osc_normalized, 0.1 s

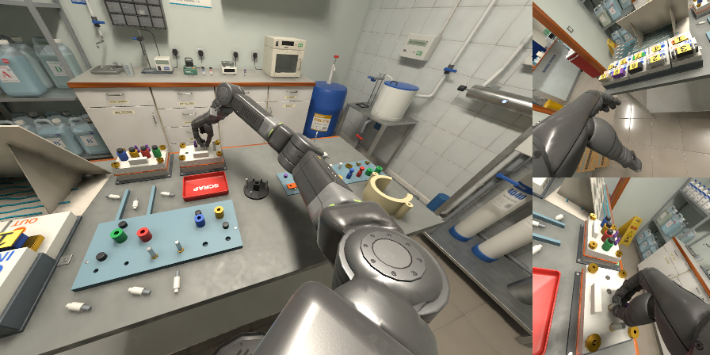R 669 -376 96, 4 2 -100, 87 50 5, 2, tips 15 37 125, 24 54 125, 6 54 126, -10 42 58, -21 41 53. L 261 523 329, -1 0 -100, -100 0 1, 96, tips 15 12 123, 21 -106 124, 4 -106 125, -13 -107 122, -28 -104 102. Base. Head -48 38. Camera 100 -64 474, 46 -59 -66, -74 -67 8

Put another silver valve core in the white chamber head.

[0.000, 0.000, 0.000, 0.000, 0.000, 0.000, 0.94, 0.003, -0.011, 0.001, 0.000, 0.007, 0.000, 0.000, 0.007, 0.001, 0.000, 0.000, -0.009, 0.000, 0.000, 0.000, 0.000, 0.000, 0.000, 0.000, 0.000, 0.000, -1.00, 0.000, 0.000, 0.000, 0.000, 0.000, 0.000, 0.000, 0.000, 0.000, 0.000, 0.000, 0.000, 0.000, 0.000, 0.000, 0.000, 0.000, 0.000, 0.000, 0.000]
